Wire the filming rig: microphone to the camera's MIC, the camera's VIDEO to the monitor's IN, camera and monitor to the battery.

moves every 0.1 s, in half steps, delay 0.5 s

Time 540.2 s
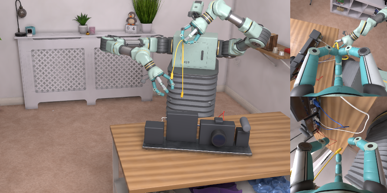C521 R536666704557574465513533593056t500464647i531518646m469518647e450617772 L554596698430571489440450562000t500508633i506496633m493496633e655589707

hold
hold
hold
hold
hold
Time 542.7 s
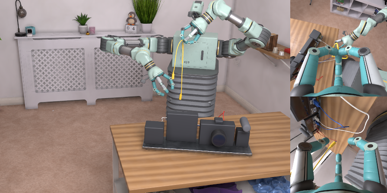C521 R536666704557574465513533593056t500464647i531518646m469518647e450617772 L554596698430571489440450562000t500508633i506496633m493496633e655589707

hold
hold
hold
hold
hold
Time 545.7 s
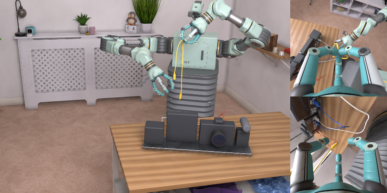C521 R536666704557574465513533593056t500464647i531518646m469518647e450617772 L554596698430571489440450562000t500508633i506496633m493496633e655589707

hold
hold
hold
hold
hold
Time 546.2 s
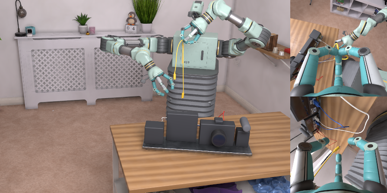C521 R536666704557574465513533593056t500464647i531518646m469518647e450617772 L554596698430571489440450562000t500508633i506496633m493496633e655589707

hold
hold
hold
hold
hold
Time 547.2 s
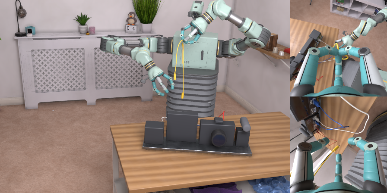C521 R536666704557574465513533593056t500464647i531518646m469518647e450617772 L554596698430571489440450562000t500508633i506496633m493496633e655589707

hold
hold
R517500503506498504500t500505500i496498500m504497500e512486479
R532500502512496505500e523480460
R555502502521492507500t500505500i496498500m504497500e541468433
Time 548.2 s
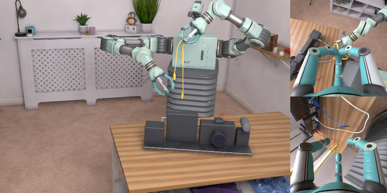C521 R538667705557576468512530595048t500468647i528516646m472516647e453615768 L553596698430571489440450562000t500508633i506496633m493496633e655589707

R548518485516494505500t500509497i490494496m510494496
R536516487511496504500t500494502i507504503m493504503
R522508491
R512502496
hold
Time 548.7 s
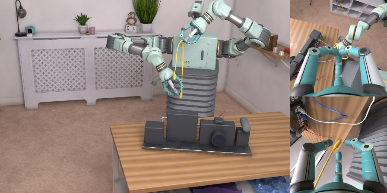C521 R552669704554583488503512599024t500479645i517510644m483510644e465610751 L554596698430571489440450562000t500508633i506496633m493496633e655589707

hold
hold
hold
hold
hold
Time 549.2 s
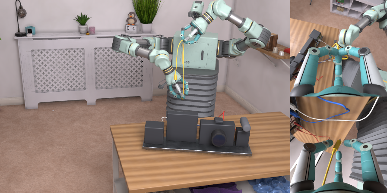C521 R558672702552585495501506600035t500474646i522513646m478513646e470611745 L554596698430571489440450562000t500508633i506496633m493496633e655589707

hold
hold
hold
R497494504503500505500
R493492504504500509500
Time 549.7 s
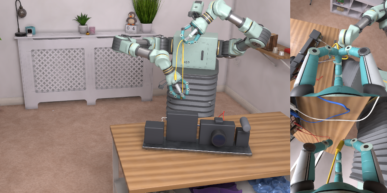C521 R558672702552585495501506600036t500474646i523513646m477513646e470611745 L554596698430571489440450562000t500508633i506496633m493496633e655589707

R493490504504500512500
hold
hold
hold
hold
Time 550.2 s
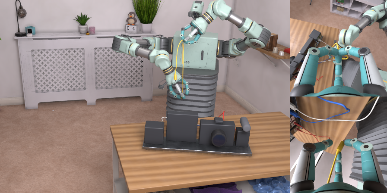C521 R558672702552586495501505600036t500474646i523513646m477513646e471610745 L554596698430571489440450562000t500508633i506496633m493496633e655589707

R497498504501500502500t500504500i496498500m504498500
R496496504501500506500
Rt500504500i496498500m504498500
Rt500504500i496498500m504498500
Rt500504500i496498500m504498500
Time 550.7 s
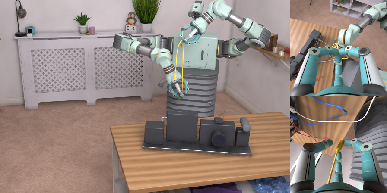C521 R557671702548588496501504600036t500474646i523513646m477513646e472608745 L554596698430571489440450562000t500508633i506496633m493496633e655589707

R501498502t500504500i496498500m504498500
Rt500504500i496497500m504498500
Rt500504500i496497500m504497500
Rt500504500i496497500m504497500
Rt500504500i496498500m504497500
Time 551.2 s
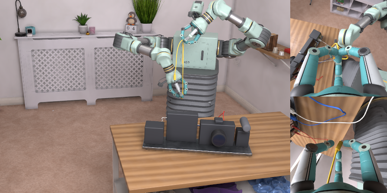C521 R556671703545589497501503600025t500480646i518511646m482510646e472606745 L554596698430571489440450562000t500508633i506496633m493496633e655589707

Rt500501500i496498500m502499500
Ri498499499m502499499
Rt500507497i492495495m509495495
Rt500513493i486492490m516491490
Rt500516491i482490488m519489487
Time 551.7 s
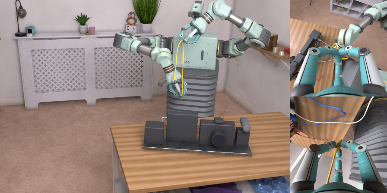C521 R556671703545589497501503600013t500485647i512507647m488507647e473606744 L554596698430571489440450562000t500508633i506496633m493496633e655589707

Rt500514492i483490489m518489488
hold
hold
Rm517488489 B503498496
B512492483
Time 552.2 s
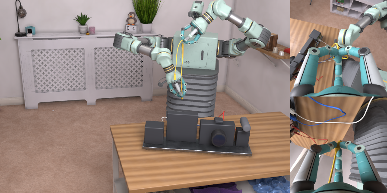C521 R556671703545589497501503600008t500487646i510506646m490507646e473606744 L554596698430571489440450562000t500508633i506496633m493496633e655589707

B524483466
B536475450
B543469440
B545468437
R500496504500500500500 B540470442
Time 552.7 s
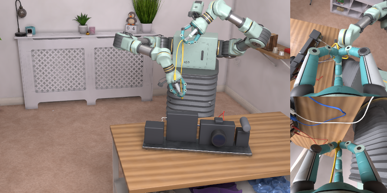C521 R555671703545589496501504600007t500488646i509506645m490506646e470606745 L553595698430570489440450563000t500508633i506496633m493496633e652589705

B532477454
B520486471
hold
hold
Ri485491490m517487488
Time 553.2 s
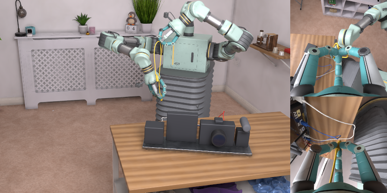C521 R517672694544589489520503598007t500487646i509505645m490506646e442607753 L514597689430571502452450572000t500508633i506496633m493496633e612589679

hold
hold
hold
hold
hold
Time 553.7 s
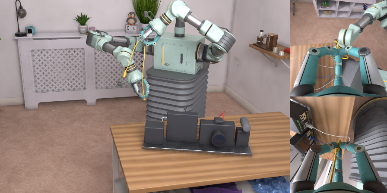C521 R505671695543589485526503596007t500487646i509505645m490506646e435606756 L502595691429570507458450576000t500508633i506496633m493496633e602589674

hold
hold
hold
hold
hold
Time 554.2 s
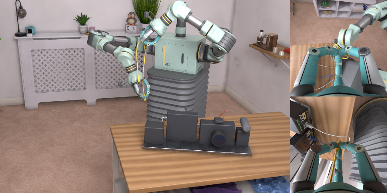C521 R504671694543589485526503596007t500487646i509505645m490506646e435606756 L501596690430571507458450576000t500508633i506496633m493496633e601589674

R506498499495506494500 L513500494498502496500
R513500496490512485500 L525506483496504493500
R520502490481520471500 L541512466494506487500
R526506485476528461500 L554516456492508484500
R532508480469534451500 L567522442490512480500
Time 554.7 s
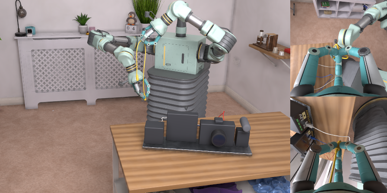C521 R504671694543589485526503596007t500487646i509505645m490506646e435606756 L501596690430571507458450576000t500508633i506496633m493496633e602589674

R539510474464540446500t500514492i485490490m516486488 L576524433488514477500
R541510475462540445500e473612540 L580528431488514475500e530496501
R544510476462536450500e484640535 L576528433488514475500e536494505
R547512477459528462500e498666528 L569532437488512477500
R546516475456522479500i486491491e517674516 L562536440489512478500
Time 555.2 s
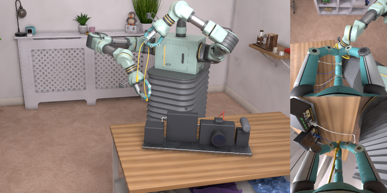C521 R508672692553580472537507592007t500487646i509505645m490506646e430615761 L507598685434575507457455579000t500508633i506496633m493496633e607589674

R547520472453514503500 L552542447489512478500
R545522469451508527500 L542546455492512479500
R547524468450502547500 L533550459492512479500
R547528468450498561500 L526552463493512481500
R548530467450496570500 L521556465493512481500
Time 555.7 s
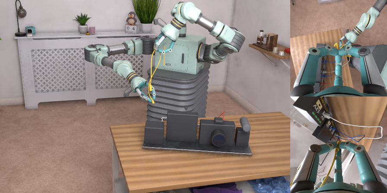C521 R516674686564550442561513578008t500487646i509505645m489505646e427641767 L522604672448585506459469585000t500508633i506496633m493496633e614588674

R547532468450494574500 L519556466493512481500
R548532470450494576500 L517556467493512481500
R548532470452494575500 L519554466493512481500
R548534470452494575500 L517554467494512483500
R548534470452494575500 L517554467494512483500
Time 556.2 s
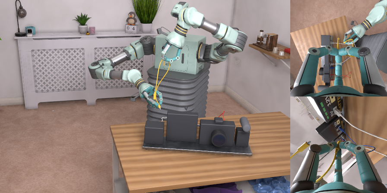C521 R524679679552541426556549567008t500487646i509505645m489505646e436659760 L529614662460592505463479590000t500508633i506496633m493496633e615589674

R546534471453494572500 L514556469493512481500
R544532472454494570500 L506556472493512481500
R539530474459494562500 L485556478495512480500
R531528478465494555500 L462558487494512479500
R522522480472496543500 L431560496496514478500
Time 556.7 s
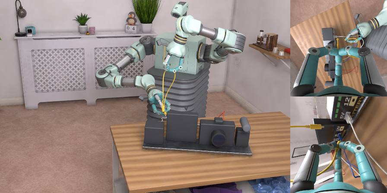C521 R533686672536537414517587545008t500487646i509505645m489505646e449666749 L533625655472596504468487594000t500508633i506496633m493496633e613591673

R512518483479496530500t499515492i487490491 L408562503495514476500
R506514486486498521500 L397566504496514478500
R503512487491498513500 L403572501496512482500
R501510488492500511500i483491489m518490488 L424578491496510487500
R499510489494500510500 L449582478496508491500
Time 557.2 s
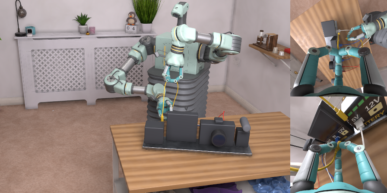C521 R541692666525526407475595519008t500487646i509505645m489505646e460671742 L532637650485599502475494597000t500508633i506496633m493496633e604592672

R499510489494500510500 L476586465497504495500
R499510489495498509500 L497590457
R501508488495498509500 L509592451
R501508488495498509500 L514594451
R501508488495500507500 L515588453
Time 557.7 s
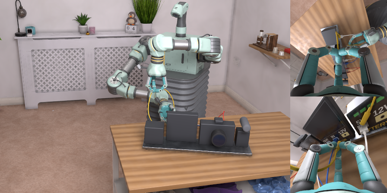C521 R541695663523520405462592510007t500487646i509505645m490506646e463672741 L515651649498600501482499598000t500508633i506496633m493496633e580598674

R500508491495500507500 L513580458
R498506492495500507500 L510564466
L509552473
R498502496 L505534484
L505518491
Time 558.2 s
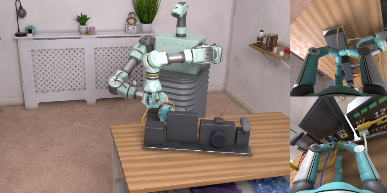C521 R541697660523518404456590507007t500487646i509505645m490506646e464671740 L514669640500600500484500599000t500508633i506496633m493496633e576610672

hold
hold
hold
hold
hold
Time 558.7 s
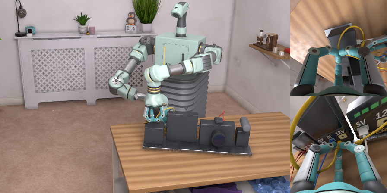C521 R541699659522517404453588504007t500487646i509505645m490506646e464672739 L515681634500600500484500599000t500508633i506496633m493496633e575617672

L500496504
R499496503
L498496505
hold
R499496503
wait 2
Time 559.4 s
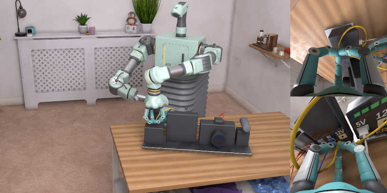C521 R541699659522517404453588504007t500487646i509505645m490506646e464672739 L515682633500600500484500599000t500508633i506496633m493496633e575617672

R498500492496500502500 L502500504
R496504482492500502500 L502502504
R494506479488500504500 L500504504
R495506480487500502500 L500506504
R496502484 L500506504
R498500487494500501500 L500506504
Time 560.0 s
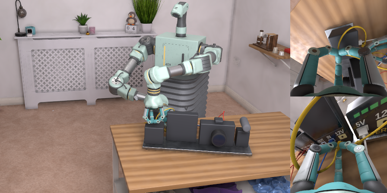C521 R541699659522517404453588504007t500487646i509505645m490506646e464671739 L515682633500600500484500599000t500508633i506496633m493496633e574617672

R496498488 L501506506
R499496489 L500506504
R498496492 L500506504
R498496492 L500504504
R498496492 L500504504
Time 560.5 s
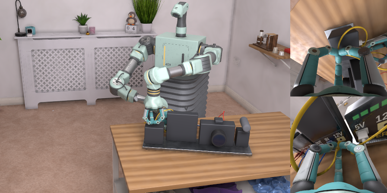C521 R540700655522511403452588499007t500487646i509505645m490506646e466673739 L515683633500600500484500599000t500508633i506496633m493496633e574618672

hold
hold
hold
hold
hold
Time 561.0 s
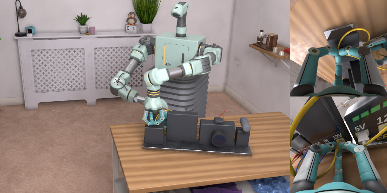C521 R540700653522510403452587498007t500487646i509505645m490506646e466672739 L515684634500600500484500599000t500508633i506496633m493496633e574619672

hold
L503498501
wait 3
Rt500516492i482489488m520489487 L501508502t500484487i479512480m520512480
R498496492t500517491i480489486m522488485 L501516502t500485488i480512481m519511482
R497496490i480488486 L501528502i481511482
R497496486 L502532504t500486489i482511483m518510484
R497498479 L504534503t500488491i484510486m516509486
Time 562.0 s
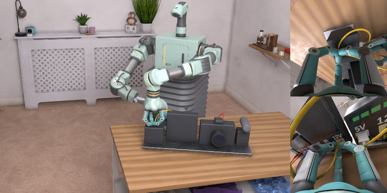C521 R540700653522510403452588498007t500487646i509505645m490506646e466672739 L515685634500600500484500599000t500508633i506496633m493496633e574619672

R496498473 L504536503
R496498469
R495498467
R495498467
hold
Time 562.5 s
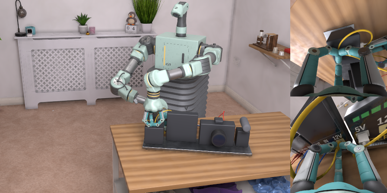C521 R540700653522510403452587498007t500487646i509505645m490506646e467672738 L514686634499600499484501599000t500508633i506496633m493496633e574620672

hold
hold
R496496484 L503528501
R498496492 L503518501
R499496498 L503506501
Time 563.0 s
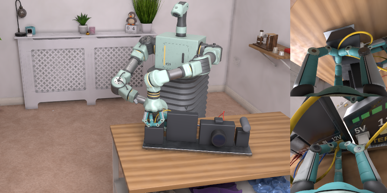C521 R539700651522510403452588498007t500487646i509505645m490506645e467672738 L514686634499600499484501599000t500507632i506495632m493495632e573621672

R500496504 L503494501
R501496506 L504484503
L504478503
R500496504
hold
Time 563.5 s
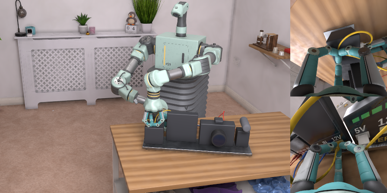C521 R539700651522510403452588498007t500487646i509505645m490506645e467672738 L514686634499600499484500599000t500508632i506496632m493496632e573620672

hold
hold
hold
hold
hold
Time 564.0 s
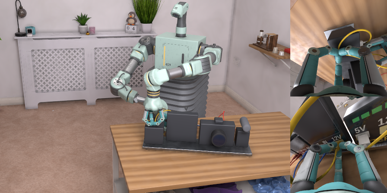C521 R539700652522510403451587498007t500487646i509505645m490506646e467672738 L515684634500600500484500599000t500508633i506496633m493496633e574618672

L500496504
L500494504
hold
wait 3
R500496504502500499500t500514492i483490488m518489487 L504486507
Rt500499497i498499496m503498495 L504472509
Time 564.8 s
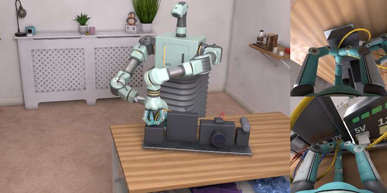C521 R539700652522510403451587498007t500487646i509505645m490506646e467672738 L515684634500600500484500599000t500508633i506496633m493496633e574618672

R500496504504500500500t500483500i516509500m486508500 L508460512501500502500
R500494504504500500500t500478501i522513501m480512501 L510452515
R498494505506500499500t500480502i523514502m479512502 L511444522502498504500
R496496504509500500500i520513502m489506501 L511432526501496506500
R492496511509500500500t500495500i517511501 L511422532502494508500e539464494
R488494517511500499500t500499500i515510501 L512412539503492510500
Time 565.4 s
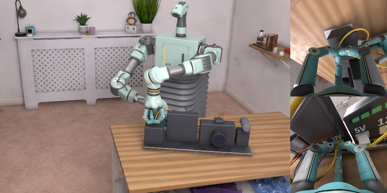C521 R540700652522511403452588499014t500483645i511506644m487507644e467672738 L515681634500600500484500599000t500508633i506496633m493496633e575616672

R486490529510500497500t500501500 L512406543502492513500
R488484544512500496500 L511404546503490514500
R484480557513500494500i496498500 L511408550504488518500
R476474565516502492500t500501500i492495500 L512412552505486520500
R467470572518504487500i491494500e447480528 L513420554507486523500
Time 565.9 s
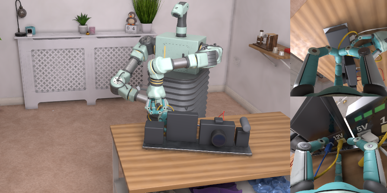C521 R540700653522516404452587504060t500462646i535520646m469518646e465670738 L517668639496600501481498598000t500508633i506496633m493496633e583608671

R459464576522506482500e441476534 L516428555508484525500
R453460577527508478500 L522440554509482527500
R453454572533510472500 L527452556510482529500
R454452565540512464500 L534466555511480530500
R458450559547514459500 L538478555514480533500
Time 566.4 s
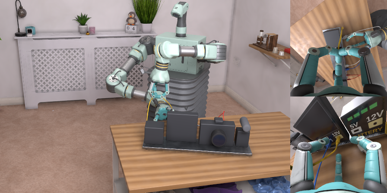C521 R536696663522524406456589513058t500465646i534520647m469518646e458668742 L519651648484599502474493596000t500508633i506496633m493496633e595601670

R461450553555516453500 L546486553515478535500
R464448549558518451500 L552490555518478536500
R466448544564518448500 L556492555518478536500
R467448541564520448500 L556494555518480536500
R468452529563520447500 L554496551516482532500
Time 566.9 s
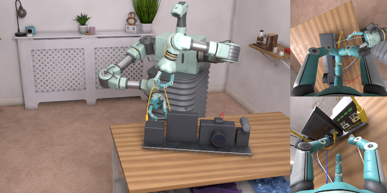C521 R527689677522541412475590536055t500465646i531518647m469518646e447662748 L523642658464593505464482592000t500508633i506496633m493496633e612603669

R470458517561518447500 L549496545512484530500
R474466502557516452500 L541496538512486525500
R479472490550514457500 L534496532511488522500
R486480480539512465500 L527496527508490516500
R492486475530510474500 L521498521506492513500
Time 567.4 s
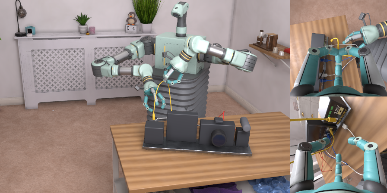C521 R520680685531565430510571570055t500465646i531518647m469518646e437645752 L533641668442581508458462583000t500508633i506496633m493496633e633615670

R496492482519506484500 L514498515
hold
R499498498
hold
hold
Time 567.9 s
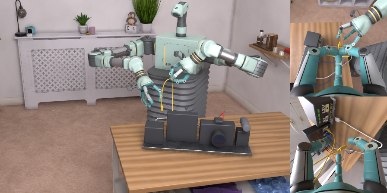C521 R517676684544574449534539586055t500465646i531518647m469518646e433635755 L540640674431572508458451577000t500508633i506496633m493496633e646622675

hold
hold
hold
L498498501
R500500504
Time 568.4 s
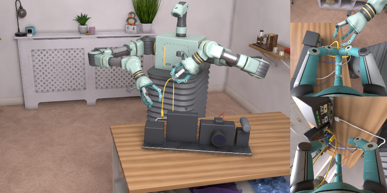C521 R516675682546574452536534587055t500465646i531518647m469518646e434634754 L541640675430571508458450576000t500508633i506496633m493496633e648623675

hold
L498498501
hold
hold
hold
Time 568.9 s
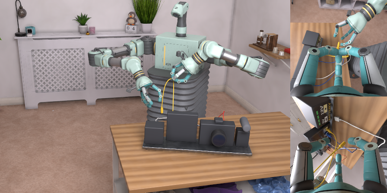C521 R516675682546575452536534587055t500465646i531518647m469518646e434634754 L540640675430571508458450576000t500508633i506496633m493496633e648623675

hold
hold
hold
hold
hold
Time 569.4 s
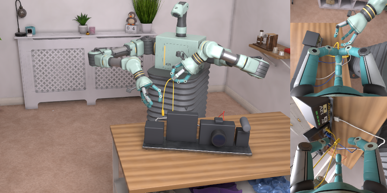C521 R516676683546575452536534587055t500465646i531518647m469518646e434635754 L540640675430571508458450576000t500508633i506496633m493496633e647623675

hold
hold
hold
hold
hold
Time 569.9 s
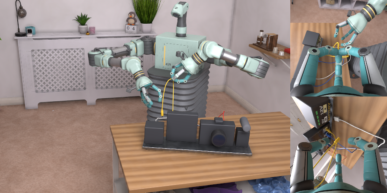C521 R516676683546575452536534587055t500465646i531518647m469518646e434635754 L540640675430571508458450576000t500508633i506496633m493496633e647623675

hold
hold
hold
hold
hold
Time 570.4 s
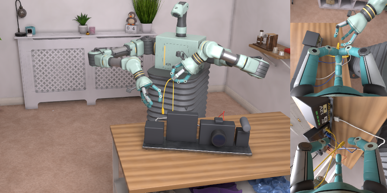C521 R516676683546575452536534587055t500465646i531518647m469518646e434635754 L540640675430571508458450576000t500508633i506496633m493496633e647623675

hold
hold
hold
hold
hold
